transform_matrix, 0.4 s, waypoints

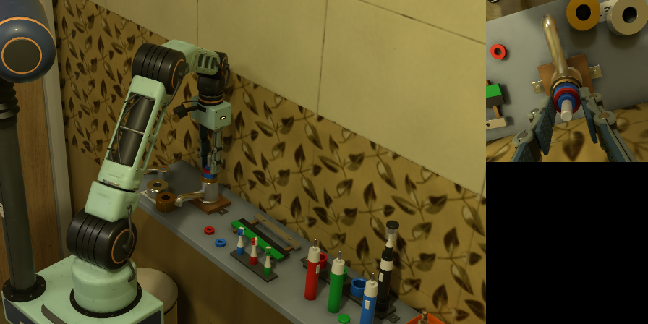R 535 203 127, -1 0 -100, 10 100 0, 33. Base. Camera -740 -1078 1181, 64 58 -50, 69 -73 3
matrix: -0.995 0.100 -0.006 0.535 0.100 0.995 0.002 0.203 0.006 0.002 -1.000 0.127; gripper: 0.033
base: 0.000 0.000 0.000

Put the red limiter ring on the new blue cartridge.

matrix: -0.994 0.105 -0.005 0.535 0.105 0.994 0.003 0.203 0.005 0.003 -1.000 0.125; gripper: 0.049
